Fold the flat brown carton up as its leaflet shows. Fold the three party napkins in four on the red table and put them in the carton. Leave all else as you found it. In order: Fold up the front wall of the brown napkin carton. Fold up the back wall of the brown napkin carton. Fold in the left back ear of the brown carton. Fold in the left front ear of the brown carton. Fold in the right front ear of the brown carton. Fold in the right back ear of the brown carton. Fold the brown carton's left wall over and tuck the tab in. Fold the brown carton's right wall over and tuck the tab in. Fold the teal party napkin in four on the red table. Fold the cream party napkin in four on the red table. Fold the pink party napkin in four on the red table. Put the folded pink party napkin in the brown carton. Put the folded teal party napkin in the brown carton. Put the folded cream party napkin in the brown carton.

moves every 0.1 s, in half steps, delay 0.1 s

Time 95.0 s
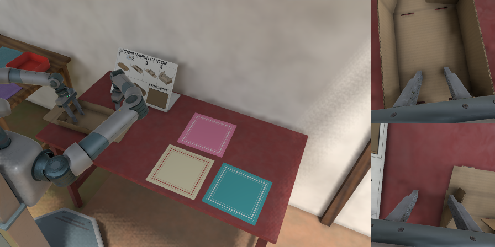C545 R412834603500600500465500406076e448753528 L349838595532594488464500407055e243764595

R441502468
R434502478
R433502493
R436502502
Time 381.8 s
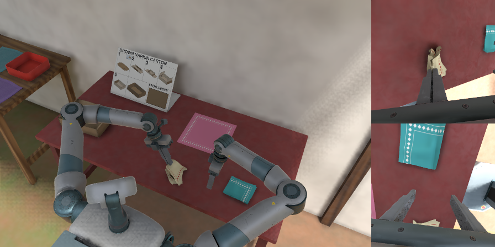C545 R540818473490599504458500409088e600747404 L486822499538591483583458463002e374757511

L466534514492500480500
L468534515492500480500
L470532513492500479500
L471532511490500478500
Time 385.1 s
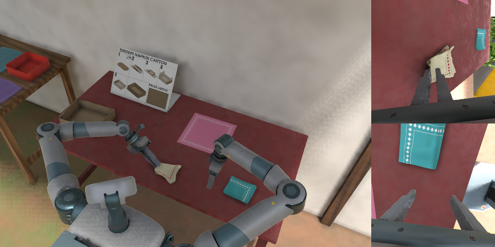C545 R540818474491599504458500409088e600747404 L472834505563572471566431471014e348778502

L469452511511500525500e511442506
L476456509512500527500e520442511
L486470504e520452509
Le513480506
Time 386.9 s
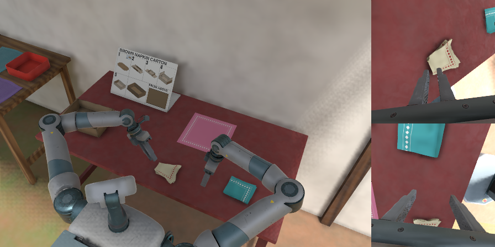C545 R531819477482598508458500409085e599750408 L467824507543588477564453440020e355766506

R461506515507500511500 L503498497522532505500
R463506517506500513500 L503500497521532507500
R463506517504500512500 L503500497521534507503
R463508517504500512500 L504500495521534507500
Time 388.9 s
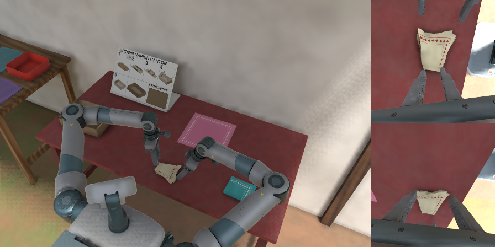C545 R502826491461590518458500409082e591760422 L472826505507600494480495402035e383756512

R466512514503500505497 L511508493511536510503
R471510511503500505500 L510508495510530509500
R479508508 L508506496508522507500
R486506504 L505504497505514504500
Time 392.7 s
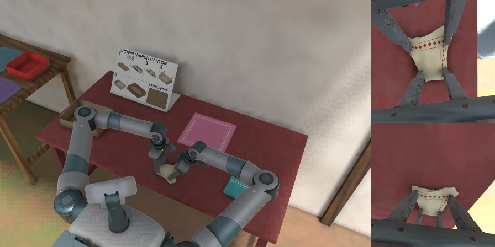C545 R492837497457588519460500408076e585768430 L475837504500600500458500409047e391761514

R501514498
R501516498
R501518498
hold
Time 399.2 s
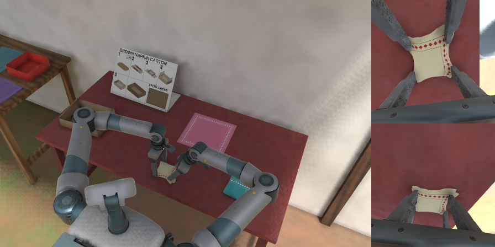C545 R492837497456587520460500408076e585770430 L474839505501600500458500409090e390764514

L485542499
L485542499499500504504
hold
L485542499
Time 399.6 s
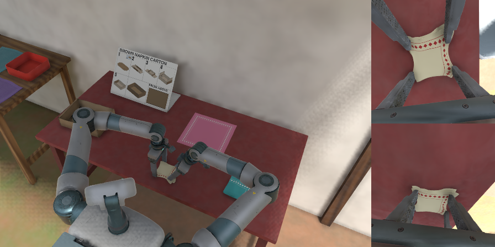C545 R492837497455587520460500408076e586770430 L474839505501600499458500409095e390764514

hold
L485540499
hold
L485542499
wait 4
L485540499499500504495
L488534498
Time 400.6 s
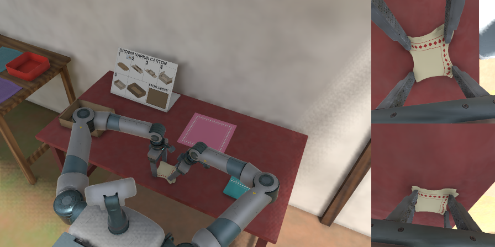C545 R492837497455587520460500408076e586770430 L474839505501600499458500409094e389764514

L490530499499500504497
L492528497
L495526496499500504496
L497526495
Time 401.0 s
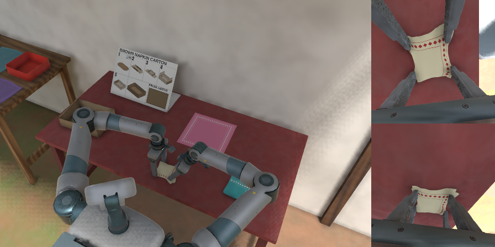C545 R492837497456587519460500408076e586770430 L474839505500600499458500409085e390764514

L499524496
hold
hold
hold
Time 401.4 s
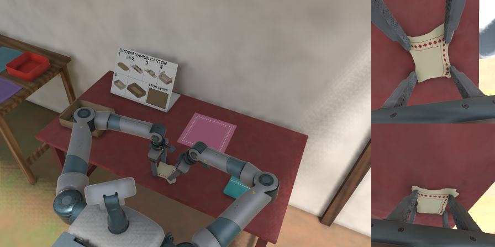C545 R492838497456588519460500408076e586770430 L474839505500600500458500409085e390763514

R499516497 L497518495
R499510497 L497512495
R499500497 L499502496
R501492498 L499490496
R501482496 L499480496
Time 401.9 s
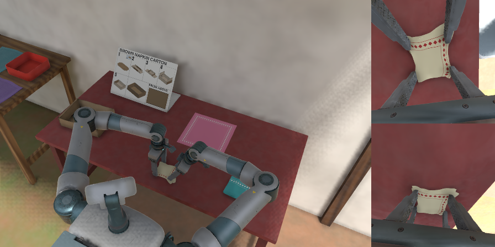C545 R492837497456588519460500408076e585769430 L474839505499600499458499409084e390763514

R504474495501502498500 L499470496
R505472491 L497466497
R509474492499502497500 L497468497
R513476492499502497500 L497470501
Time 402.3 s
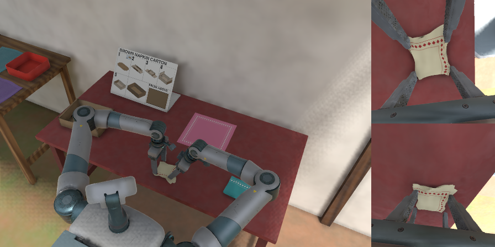C545 R493833497457588519459500409076e586766429 L474834505499600499458499409084e390760514

R516478490 L497470501
R515484488500502500500 L498476499
R510488489500502500500 L498480499
hold
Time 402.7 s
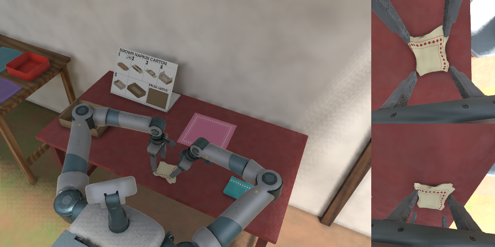C545 R495829495458589519458500409076e588764427 L473829505499600499458498409084e389758514

R503498497 L500496500
hold
hold
hold
R498502499499498497460 L501502498499500496460
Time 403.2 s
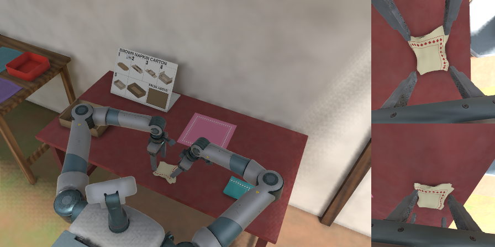C545 R495829495458589519458500409076e588763427 L473828505499600499458498409084e389758514

R498504499498498493460 L501502498497498491460
R496506501495496490473 L503504497495498484462
R495508503494494487500 L505506497492498479500
R492510504494494485500 L505508497491498476500e455522496
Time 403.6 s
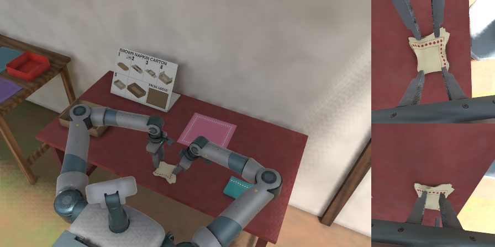C545 R495829495462591517460500408031e585762429 L474828505506600496459499409044e385760513

R492512504494494485500 L507512498491498476500
R490514505495494484500 L507514498491498476500
R490516505494494485500 L507516498491498476500
R487522506496494488500 L509522497492498479500
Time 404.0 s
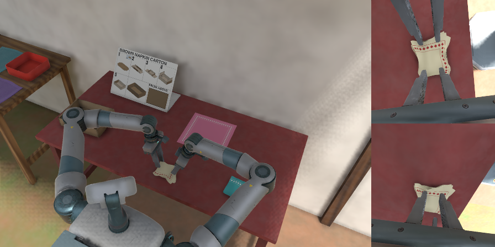C545 R494831497469594512463500407031e580760434 L475830505520598491460500409031e377764512

R486528504497496491500 L509526497493498483500
R488530504 L510532495
R491526503 L510532495
R493518502 L508526494
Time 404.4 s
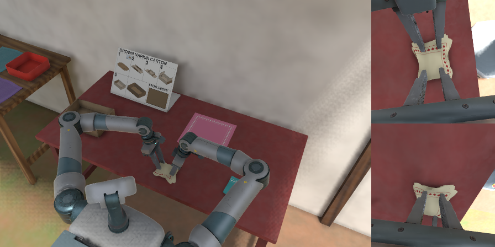C545 R492835498473596510465500406031e576761438 L476835505527596488460500408031e374769512

hold
L501506496
hold
hold
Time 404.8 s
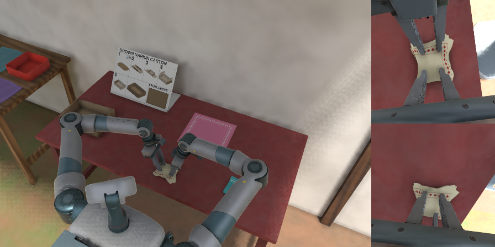C545 R491836498473596510465500406031e575761438 L477836504527596488460500408031e374770512

hold
R501506496 L501508498
R501516496499500502500 L501518498
R501524496 L501526498
R501522498 L501526496
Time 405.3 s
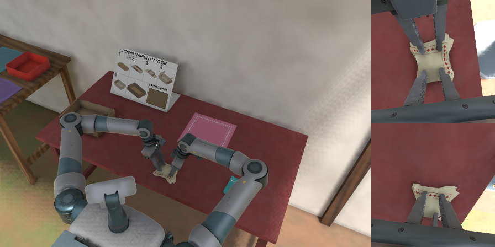C545 R491838498472596510465500406031e575762438 L477838504527596488460500408031e374771512

R501518498498500499500 L503524497
R498522499 L504526495
R498524499498500499500 L504528495497500501500
R498526499
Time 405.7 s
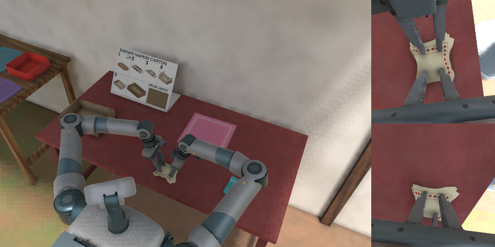C545 R491838498473596510465500406031e575763439 L477838504527596489460500408031e374772512

R496528499
hold
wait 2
R498528499497500501503 L503528497498500499503
R501528498 L501528498
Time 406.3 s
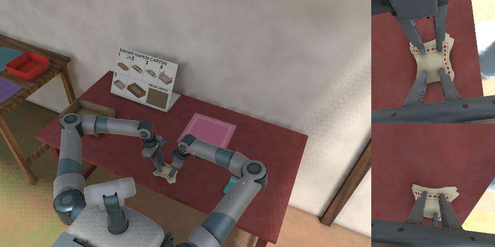C545 R491838498473596510465500406032e575763439 L477838504526596489460500408033e375772512

R503530497499502502504 L498528499498500499504
R506530496 L496528499
R508530494498502499504 L492530499500500500504
R509532492 L491532501
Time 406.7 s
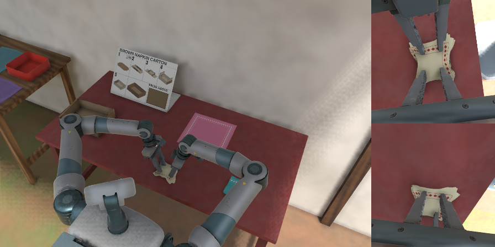C545 R491838498472595511464500407037e576763438 L477838505528595488460500408038e374772512

R511532491497502497504 L489532501499500502504
R513534492 L487534502
R513534492 L485534499
R511536491497500497500 L485536499
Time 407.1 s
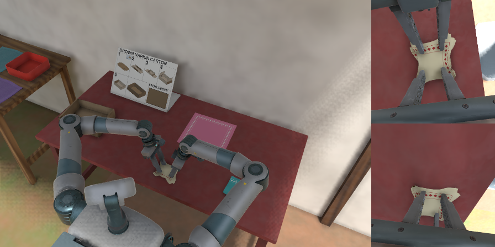C545 R491838498471595511463500407039e576764438 L477838505529595488460500408041e373773512

hold
L487538500
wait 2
R511538491
R513538492 L485538501500502506500
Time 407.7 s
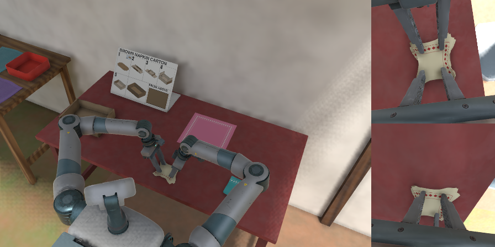C545 R491838498471595512463500407039e577764438 L477838505529595488460500408041e373773512

R516538490 L483538501
R516538489 L480540502
R518538489 L480540504499500508500
R518540489 L480540504
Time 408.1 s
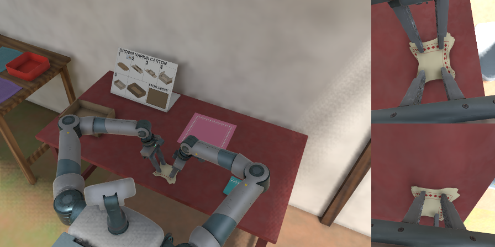C545 R492838497470595512463500407039e577764437 L477838505530595487460500409041e372773512

R518540489494500494490 L479542506
R516540489494500494490
R516542490496500494507
L482542504
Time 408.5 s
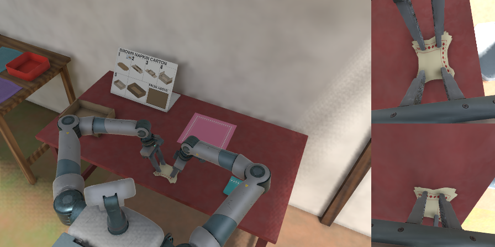C545 R493838497470595512463500407030e578764436 L476838505530595487459500409041e372773512

R513540492
hold
hold
hold
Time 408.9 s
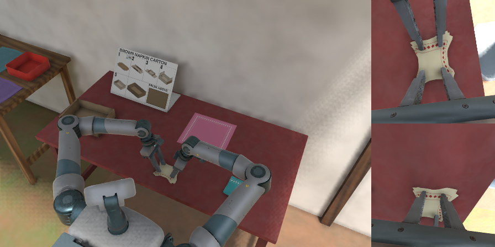C545 R493838497470595512463500407037e578765436 L476838505530594487459500409041e372774512

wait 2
R511538493 L482540504
R509534492 L484536503
R506532494 L487534502
R504528495 L489530501
R501526496 L494528500
R499524497496500494490 L497528497
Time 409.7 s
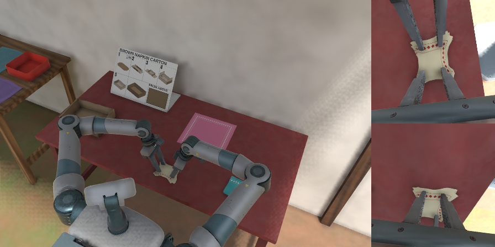C545 R493838497471595512463500407037e578764437 L476838505529595487459500409041e372773512

R498524499496500494497 L497526497
R498522499 L497524497
R501520498497498497509 L497522497
R501520496498498499500
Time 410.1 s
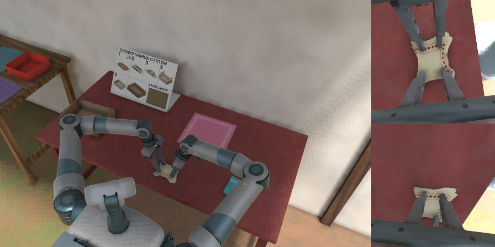C545 R492838497472596511463500407035e576763438 L476838505528595487460500408041e373773512

hold
hold
hold
hold
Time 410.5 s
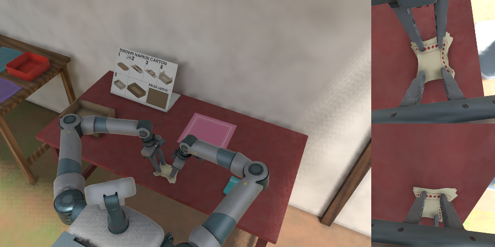C545 R492838497472595511463500407036e576763438 L476838505527595488460500408041e373773512

R503504497 L497504497
R503486499 L497488497499498502500
R504472501498490499500 L495474496499490502497
R505458504499480502497 L492462493500480500500
R504462506501472503500 L489462488501472498500
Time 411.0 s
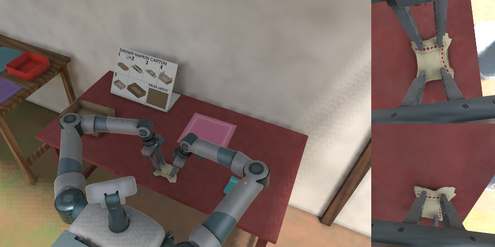C545 R493835498472596508467499405034e576762438 L476835505527596488464499407038e373771512

R508474507501470503494 L488472485501468498489
R508488509501468503500 L490484486499466497500
R505496510501468503500 L494494487499466497500
R503500509499468502500 L496498486499466497500
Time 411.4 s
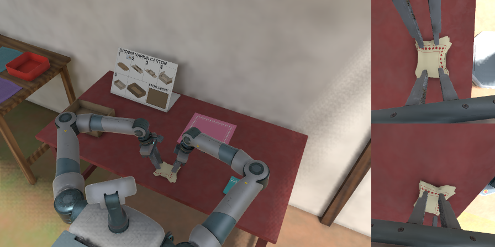C545 R494831499469595504485499401028e576763438 L474831503530595494482499402027e369768511

R501500511499468502500 L498500487501468498500e494490498
R501498511499468502500 L499500485501468498500e503486499
R499500510501468503500 L501500485501468498500
R499502508501468503500 L501500485501466498500
